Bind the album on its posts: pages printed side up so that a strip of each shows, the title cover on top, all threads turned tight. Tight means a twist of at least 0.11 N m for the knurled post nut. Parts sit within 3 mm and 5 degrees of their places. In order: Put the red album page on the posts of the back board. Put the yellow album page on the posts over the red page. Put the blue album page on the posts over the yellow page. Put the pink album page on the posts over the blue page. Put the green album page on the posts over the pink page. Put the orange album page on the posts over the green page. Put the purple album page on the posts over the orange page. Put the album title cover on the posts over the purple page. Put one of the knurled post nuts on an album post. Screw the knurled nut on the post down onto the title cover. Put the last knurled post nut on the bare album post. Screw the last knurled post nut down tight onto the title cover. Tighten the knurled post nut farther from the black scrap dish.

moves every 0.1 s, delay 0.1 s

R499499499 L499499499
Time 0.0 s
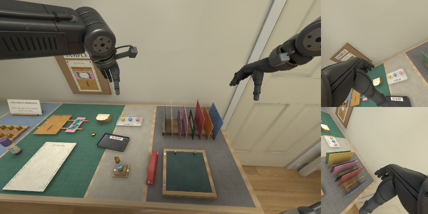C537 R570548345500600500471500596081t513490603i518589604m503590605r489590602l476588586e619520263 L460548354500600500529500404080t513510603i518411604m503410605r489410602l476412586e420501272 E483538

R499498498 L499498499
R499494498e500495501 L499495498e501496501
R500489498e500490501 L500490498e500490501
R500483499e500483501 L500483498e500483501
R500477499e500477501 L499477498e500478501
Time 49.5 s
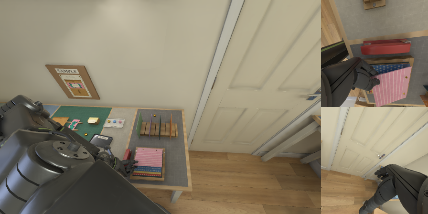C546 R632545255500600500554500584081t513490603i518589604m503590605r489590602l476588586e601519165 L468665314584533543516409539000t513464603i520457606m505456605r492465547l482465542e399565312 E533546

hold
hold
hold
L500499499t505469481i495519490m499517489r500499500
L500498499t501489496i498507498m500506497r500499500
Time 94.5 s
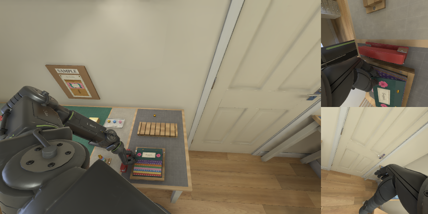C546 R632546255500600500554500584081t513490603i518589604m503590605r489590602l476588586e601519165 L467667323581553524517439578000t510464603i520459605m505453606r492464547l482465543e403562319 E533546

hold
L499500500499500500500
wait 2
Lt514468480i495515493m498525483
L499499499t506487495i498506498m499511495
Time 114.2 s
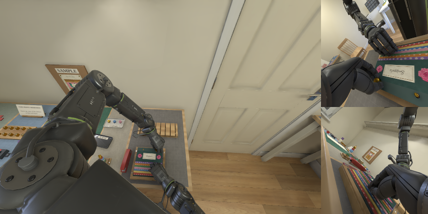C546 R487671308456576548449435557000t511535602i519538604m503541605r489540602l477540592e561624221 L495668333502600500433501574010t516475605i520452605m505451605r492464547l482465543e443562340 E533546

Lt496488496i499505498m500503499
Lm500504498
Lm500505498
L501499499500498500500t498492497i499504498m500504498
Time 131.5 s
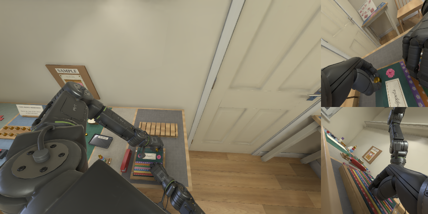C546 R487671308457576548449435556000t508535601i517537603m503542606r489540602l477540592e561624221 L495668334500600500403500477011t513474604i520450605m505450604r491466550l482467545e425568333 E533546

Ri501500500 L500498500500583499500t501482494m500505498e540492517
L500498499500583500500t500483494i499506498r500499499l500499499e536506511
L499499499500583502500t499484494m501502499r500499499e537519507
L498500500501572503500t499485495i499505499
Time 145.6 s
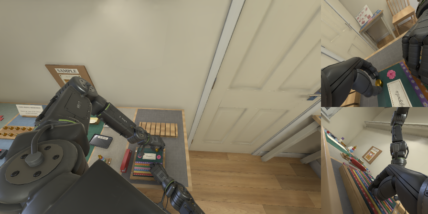C546 R487671308456576548449435556000t507536601i517534602m503543606r489540602l477540592e561624221 L496668334503600500406502465024t509481605i520445605m505445605r492465548l482466544e428566335 E533546

Rt501500500 L495501498499418502500t503494499
Rt501501500i500499500m501495498 L497500497500430501500t502498500i500501500m500501500r500501507l501501506e524535496
Rt501499500i500501500m501496498 L498500496501453501500t502493499i500502499m500502499r500501506l501501505
Rt501498501 L499499497501485501500t502486497i499506499m500506498r500501503l501500502
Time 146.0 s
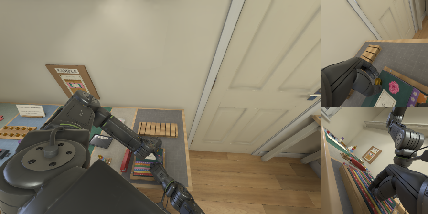C546 R487671308456576548449435556000t507536601i517535603m503543606r489540602l477540592e561624221 L495668335501600499465500406020t512478604i520445605m505445605r492465550l482467546e430578332 E533546

Rm500496498 L499500498501518501500t503479493i499510497m499509496r500500498l501499498
Ri500501501 L500500499501542500500t503479492i499509497m499508496e482480501
L500500500500557500500t502479492i499509497m500509497r500500498l500500498
Rt501501500i500499500m500495498 L500499500500564500500r500500498l500500498
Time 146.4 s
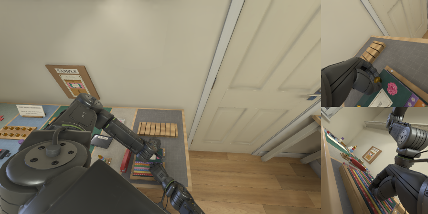C546 R487671308456576548449435556000t507535601i517536603m503543606r489540602l477540592e561624221 L494669334500600500465500406011t513473604i520449604m505449603r492466552l483467547e429578331 E533546

L500499499500568500500m500507498r500500498
L500500498501569500500t500480492r500500498l500500498
Rt501499501i500501500m501496498 L500500498501569500500t499482493i498506498m500505498r500500498
L500499499500560500500t499485494m500504498r500500498l500499498
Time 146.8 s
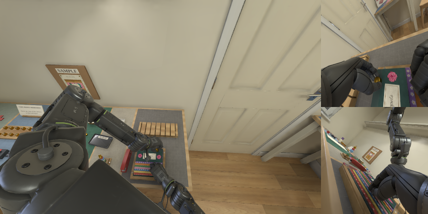C546 R487671308457576548449435556000t507536601i517535603m502542606r489540602l477540592e561624221 L495669334500600500414500449011t514473604i520449604m504450604r492466550l482467545e424570332 E533546

L500499499500541500500t498486495i499505498r500499498
Rt501500500 Lm500503499
Rt501498500 Li499506498m501504499l500499499
Lt498485494i499507498r500499499
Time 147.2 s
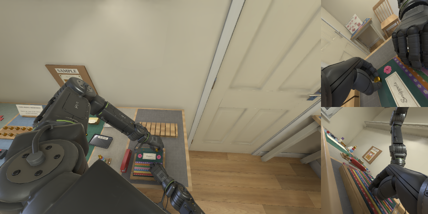C546 R487671308456576548449435556000t507536601i517536603m503543606r489540602l477540592e561624221 L495668334500600500400500497011t514473604i520448604m504450604r492465548l482466543e427565335 E533546

Lt497484494i499508498m501505498
Rt501499501
L501500499500492500500t498491498i499504499m500503499
L501499499500473500500t500499500i499500500m500501500
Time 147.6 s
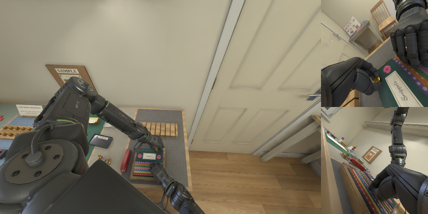C546 R487671308456576548449435556000t507535601i517535602m503543606r489540602l477540592e561624221 L495668334500600500400500500011t514473603i520448605m505449604r492464547l482465542e428565335 E533546

Rt501500500 L501499499500454500500t500501500i500499500m500499500
Rt501501500i500499500 L500499499500441500500t500501499i500498500m500498500e485523486
L499499499500435500500i500497500m500497500
Rt501498501i500501500 L499499499500433500500i500498500
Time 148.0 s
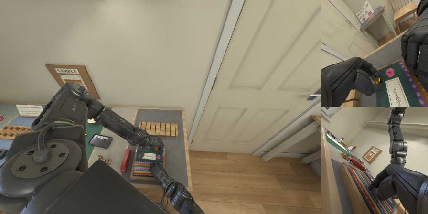C546 R487671308457576548449435556000t507536601i517535603m503543606r489540602l477540592e561624221 L495668334500600500407500464015t514476604i520448605m505448604r492464547l482465542e424569332 E533546

L499499499501433500500i500499500e515530496
L500499498501432500500t501499500i500501500
Rt501500500i500500501 L499499498501442500500t499502501i500503501m500502501r500502508l501502508
Rt501498501i500500501 L500499498501461500500t500492499i500503499m500503499l501502507
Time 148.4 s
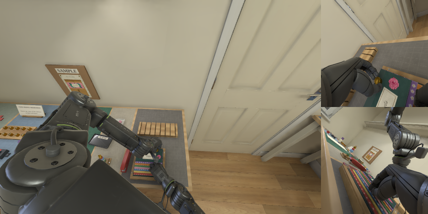C546 R487671308457576548449435556000t507536601i517536602m503543606r489540602l477540592e561624221 L495668334500600499453499412018t514476603i519446605m505446604r492464547l482465542e426578330 E533546

L500499498501491501500t502476492i499510497m499511496r500501505l500501504
L500500499501525501500t504464483i498516493m499517492r500499498l500499499e490487502
Rt501500500 L500500500501553500500t504468483m499515492r500500498l500500498
Rt501502500i500499499 L500500500500570500500t503470485m500514493r500500498l501500498e477466503
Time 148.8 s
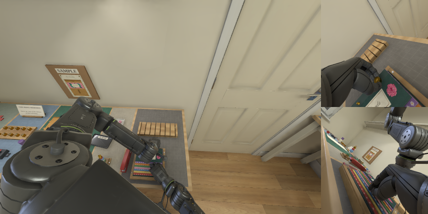C546 R487671308456576548449435556000t507536601i517536603m503543606r489540602l477540592e561624221 L494668334500600500475500403010t514472603i520449604m505450604r492466553l482467548e429581330 E533546

L500500499500578500500t501473487i497513495m500511494r500500498l500500498
Rt501498501i500501500 L501499499500581500500t497477490i497511496m501509496
L501499498500561499500t497486495i499506498m500505498r500500499
L501498498500516499500t499499499i501501499m500501500r500500501l500500501e499494501
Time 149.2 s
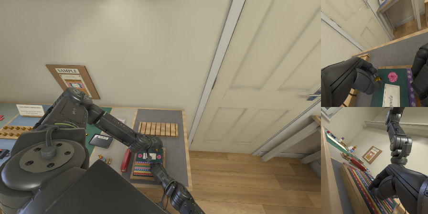C546 R487671308457576548449435556000t507536601i517535602m503543606r489540602l477540592e561624221 L495669334499600500415499447009t518472603i519449605m504452603r492466550l482466546e424571331 E533546

Rm500497498 L501498498500471499500t499500500i501500500m500499500
Rt501499500i500499500m500496498 L501498498500440500500t499501500i500499500m500497500e501525492
Rt501498500i501500500m500497498 L500499498501425500500t499500500i500498500m500497500r500500501
Rt501498501 L499499498501420500500t500500499i500498500m500497500e524537497
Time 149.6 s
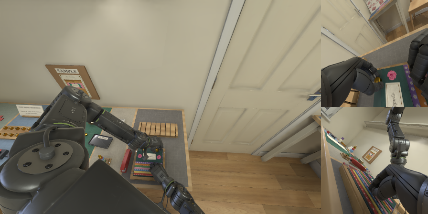C546 R487672308456576548449435556000t507536601i517536603m503543606r489540602l477540592e561624221 L495669334500600499417499444013t518476604i520448604m504450604r492466551l482466546e423572330 E533546

Ri500501500 L499499498501430500500t495497499i499500500m501499501r499500504l500501504
L499498497501453500500t497482494i498507498m500506498r499500502l500500502
Rt501501500i499499500m501495498 L499499498501487500500t500467486i497515495m500514494r500499500l501500500
L500499499501523500500t504459476i497520491m499519490r500500498e490488501
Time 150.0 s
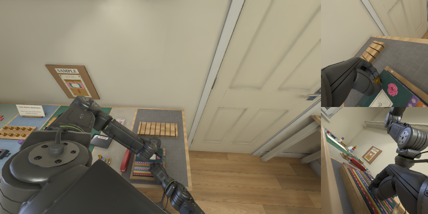C546 R487671308456576548449435556000t507536601i517536603m502543606r489541602l477540592e561624221 L495668334500600499477499403013t515475603i519448604m505449604r491466554l482467549e429582330 E533546

Rt501498501i500499500m501496499 L500499500501552500500t503466482i498516493m499516492r500500498l501500498
Ri501500500 L500500500501569500500t503466481i497516493m499517491r500500498l500500498
L500500500501578500500t500471485i496511496m501513494r500500498e483465505
L499499500501581500500t497478490i498508497m504508496r500500498l500500498
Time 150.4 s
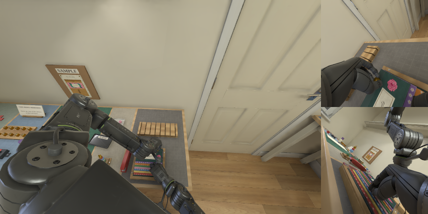C546 R487671308457576548449435556000t507536601i517535603m503543607r489540602l477540592e561624221 L495669334500600500444500417006t518470603i520452603m501452603r492466552l482467547e425577330 E533546

Rt501502499i499499499m500495497 L500499498500561500500t495488496i499506498m500504498r500500499l500500499
L501498498500516500500t495500500i500503499m499499500r500500501l500500501
Rt501499500i500501500m500497498 L501498497499471500500t495502501i500502499m498498501e496512494
Rt501498501 L501498497500440500500t495502500i500501499m499496501
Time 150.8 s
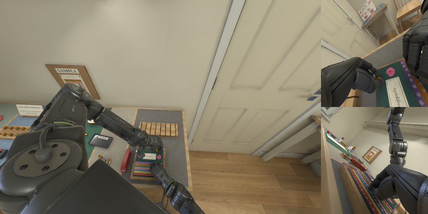C546 R487671307456576548449435556000t507536601i517535602m502542606r489540602l477540592e561624220 L495669334500600500405500468007t523470603i520448605m503454603r492466550l482467545e424569331 E533546

L499498499500426500500t497501499i500499499m499497500e511532493
Rm501496498 L499499499501420500500t498501500i500498500m499497500
Rt501501500i500499500m501495498 L499499499501430500500t494497500m503498501r500500504l500501503
L499499497501453500500t496481495i499506499m503505499r500500502l500500502e521523499
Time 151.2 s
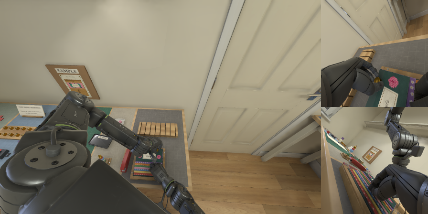C546 R487672308457576548449435556000t507536601i517536603m502543606r489541602l477540592e561624221 L495668335500600499447499415014t519475603i520448604m502449603r492466551l482467547e425577330 E533546

Rt501502500 L500499497501487500500t500466484i498514495m502514494r500499500l501500500
Rt501499501i500501500m501496498 L500499499501524500500t503460476i497519492m500518490r500500498l501499498
L500500500501552500500t503466481i497516493m500516491r500500498e479474502
L500500501501570500500t501470484i498515494m501514492r500500498l500500498
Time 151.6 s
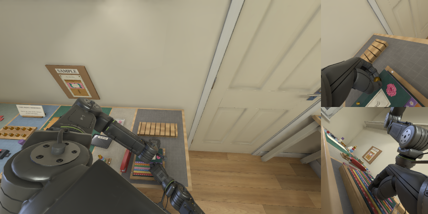C546 R487672308456576548449435556000t507536601i517536603m503543607r489541602l477540592e560624221 L494668334500600500475500403009t516471604i519449604m503450604r492466553l482467548e428582329 E533546

Rt501500500i500499500 L500500499500578500500t498474488i500512496m499512495r500500498l500500498
Rt501501500m500495498 L501499497500582500500t492478491i501510497m498508497r500500498e496465511
Rt501498501i500499500m500496498 L500498497500572500500t489483494i500507498m500504499r500500498l500500498
L500498498500549499500t485490497i500504499m501501500r500500498
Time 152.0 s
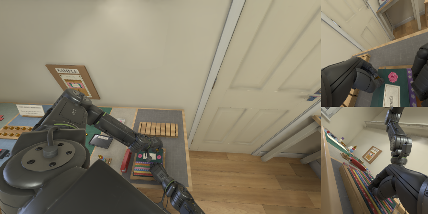C546 R487672308457576548449435556000t507536601i517536603m503543606r489540602l477540592e561624221 L495669334500600500415500447005t524469603i519449604m504453603r492466550l482466545e423572330 E533546

Lt485495498i500502499m501499500r500499498l500499498
Rt501501500i499499499m501495498 L500499498500511500500t486496499i500502500m501497501
Lt490496498i500502499m501496501
Lt497496499i499504499r499499500
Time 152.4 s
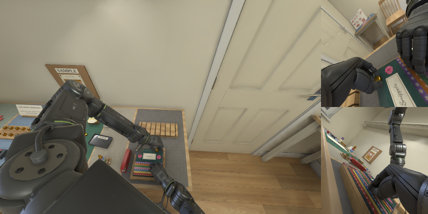C546 R487671307456576548449435556000t508536601i517536603m503543606r489540602l477540592e561624221 L495668334500600500401500486011t514473604i520447605m504452603r492465548l482466543e425566333 E533546

Rt500498501i500501500m500496498 Lt501497499i499503499l500500501
Lt503494499i499503499m500502500r500500501
L501499499500489500500t502496499i500502500m500501500
Rt501499500i500499500 L501499498500466500500t500499500i501500500r501500500l500500499e488515489
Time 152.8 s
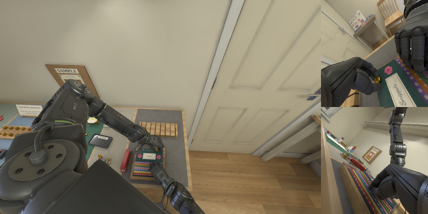C546 R487671308456576548449435556000t507536601i517537603m503543607r489540602l477540592e561624221 L494668334500600500401500488013t511474604i520447605m505448604r491465548l482466544e425566333 E533546

Rt501501500i500498500m501495498 L501499498500444500500t499500500i500499500m500499500r500500499l500500499
L500499498500428500500t500501500i500498500m500498500e496531487
Rt501498501i500499500m501496498 L499498499500421500500t501501500i500497500m500497500
L499498499501419500500t501501500m500497500
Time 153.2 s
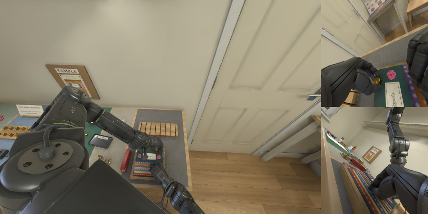C546 R487671308457576548449435556000t507536601i517536603m503543607r489540602l477540592e561624221 L495669334499600499416499445016t510476605i520447605m505448605r492465548l482466543e423572330 E533546

L499498499501429500500t503496499i499500500m501500500r500501508l501502507e526535497
Rt501499500 L499498498502453500500t503487497i499505499m500505499r500501507l501501506
Rt501501499i500498499m500495497 L500499498502486500500t504476492i498511497m500511496r500500504l501501504
Rt501498501i500500499m500496498 L500499499501523500500t505466484i498516494m499515493r500500498l500499499
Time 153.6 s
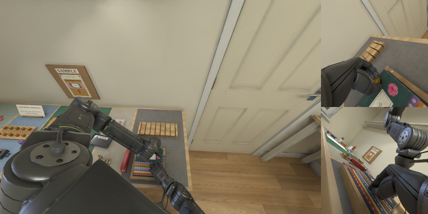C546 R487671308456576548449435556000t507536601i517536603m503543607r489540602l477540592e561624221 L495668334500600499477499403016t511475604i520446605m505447604r492466553l482467548e428582329 E533546

L501500500501552500500t505472488i498512496m499511495e479474502
Ri500501500 L501499500501570500500t504476490i499509497m499509496r500500498l500500498
Rt501501500i500499500m501495498 L501499499501578500500t503478491i499508497m500507497r500500498l500500498
L500500499500581500500t499481493i499506498m501504498r500500498e497465511
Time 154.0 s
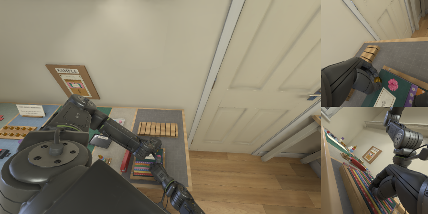C546 R487671308457576548449435556000t507536601i517536602m503543607r489540602l477540592e561624221 L495668334500600500444500417010t514473604i519449604m504451604r492466552l482466547e425577329 E533546

L500499499500560500500t498490497i499504499m501502499r500500499
Rt501498501i500501500m500496498 L500498499500515499500t497500500i499500500m500501500r500500501l500500501
L501497498500470499500t497501500i500499500m500499500e495512493
L500497498500440500500t497502500i500498500m500498500
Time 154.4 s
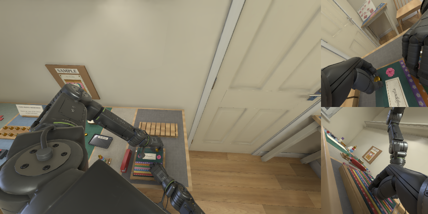C546 R487671307456576548449435556000t507536601i517536603m504543607r489540602l477540592e561624220 L495669334500600500405500468011t517474604i519448605m504451603r492466550l482467545e423569331 E533546

Rt501499500i500499500 L500498499500426500500t498501500i500498500m500497500
Rt501498500i500499500 L500498499501420500500t499502500i500497500m500497500e522537496
L499498498501430500500t498497500m501497502r500500504l500501504
Rt501498501 L499498498501453500500t500486497i500504500m501503500r500500503l500501503
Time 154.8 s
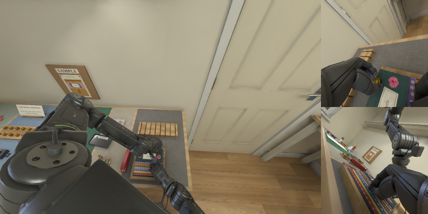C546 R487671308457576548449435556000t507536601i517536603m503543607r489540602l477540592e561624221 L495669334500600499447499415017t514477605i519446605m504448604r492466551l482467546e424578329 E533546

L499499498501486500500t502473490i499511497m500510497r500500501l500500501
L500499499501523500500t505464481i498517494m499516492r500500498l501499498
Rt501500501 L500500500501551500500t504469485i498513495m499513494e479474502
Rt501501500i500499500m501495498 L500500500501569500500t502475489i499511496m500511495r500500498l501499498
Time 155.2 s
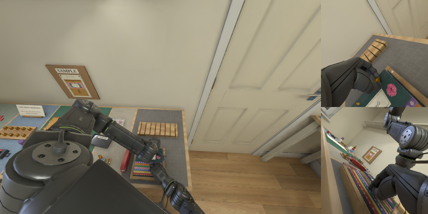C546 R487671308456576548449435556000t507536601i517536603m503543607r489540602l477540592e561624221 L495668334500600499475499403011t514472604i519449604m504449604r492466553l482467548e427583328 E533546

L500499500501578500500t499478491i499509497m501509496r500500498l500500498
Rt501499501i500500499m500496498 L500499500501581500500t496482493i500507498m501506498r500500498e497463512
Rt501498501i500500499 L499499500500572499500t493486495i499504499m501504499r500500498l500500498
Ri500501500 L498498501500549499500t491490497i500501500m501503499r499500498
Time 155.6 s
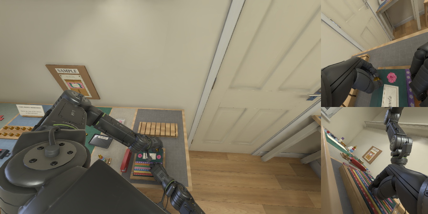C546 R487671308457576548449435556000t507536601i517535603m504543607r489540602l477540592e561624221 L495669334499600500415499447008t518471604i519450604m504450604r492466551l482466546e422573330 E533546

Rt501501499i500499500m501495497 Lt490494498i500498501m501502499r499500498l500499498
Lt491498499i500497501m501502499r500499498
Rt501498501i500499500m501496498 L500498502t492498499m501502499r500499499
Rm500496498 Lt494498499i500499500m500502499r500499501l500500501
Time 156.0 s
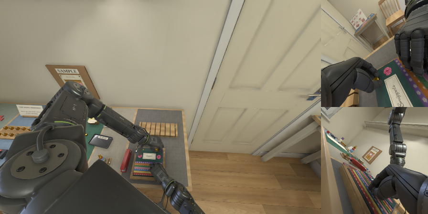C546 R487672308456576548449435556000t507536601i517536603m503543606r489540602l477540592e560624221 L494669334500600500401500486011t517471604i520449605m505447605r492466548l482466544e425567333 E533546

Ri500501500 Lt497498499m500502499r500500502
Rt501500500i500500499 L501499500501490500500t499498500m500501500r500500501
Rt501501499i500499499m500495498 L501499499500467500500t501499500m501500500r500500499l500500499
L501499499500444500500t502499500i500499500m500499500e486526484
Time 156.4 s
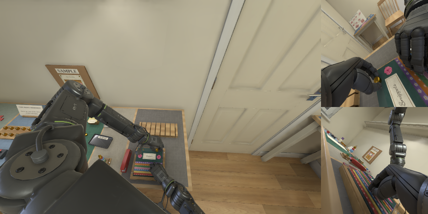C546 R487672308456576548449435556000t507536601i517536603m503543606r489540602l477540592e561624221 L495669334500600500401500485014t513474605i520447605m506447605r492465550l482466545e425567333 E533546

Rt501498501i500500501m500496499 L500499499500428500500t502500499i500498500m500498500
Rm501497498 L500498500501421500500t502501499i500497500m500497500e509535491
L500498499501419500500t501502499i500497500m500496500
Rm501496498 L499498498501430500500t499497499i500501500m499502499r500501507l501502506
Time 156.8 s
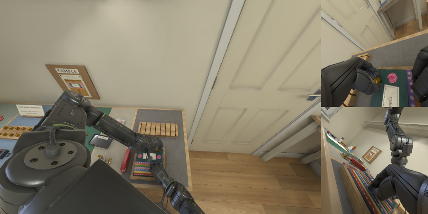C546 R487671308457576548449435556000t507536601i517536603m503543607r489540602l477540592e561624221 L495669334500600499430499429018t514476605i520446605m506446605r492465548l482466544e423576329 E533546

Rt501501500i499498499 L499499497501453500500t500485496i499506498m499508497r500501506
L499499497501486500500t502470489i498514496m499515494r500500503l501500503e507506501
Rt501499501i500500499m500496498 L500499499501523500500t505460477i497520492m499519490r500499498l500499499
Rt501498501i500501500 L500499500501552500500t505464480i498516493m499516491l501500498
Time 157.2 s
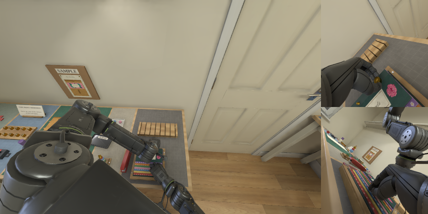C546 R487672308456576548449435556000t508536601i517535603m503543606r489540602l477540592e560624221 L495669334501600499481500402012t513473604i519448604m505449604r492466554l482467549e428584328 E533546

L500500500501570500500t503467483i499515494m499515493r500500498l500500498e476466503
Rt501499500i500499500 L500500500501578500500t501470485i500514495m500513494r500500498l500500498
Rt501501500 L500499500501581500500t497475488i499510496m502510496r500500498
L499499501501571500500t493481492i498506498m503507497r500500498l500499498
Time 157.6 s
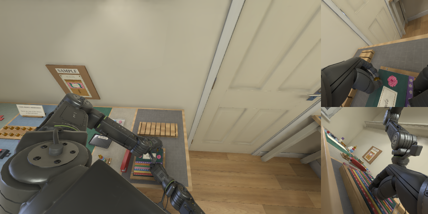C546 R487672308457576548449435556000t507536601i517536603m503543606r489540602l477540592e561624222 L495669334500600500428500430006t519469603i520451604m502451603r492466551l482467546e422576329 E533546

Rt501498501i500501500 L499498501500549499500t489490496i498502499m502505498r500500498
Ri500501500 Lt492496498i499500500m501503498l500499498
Lt492501500i500498501m500502499r500499498
Lt492503501i500497501m500501499l500499499
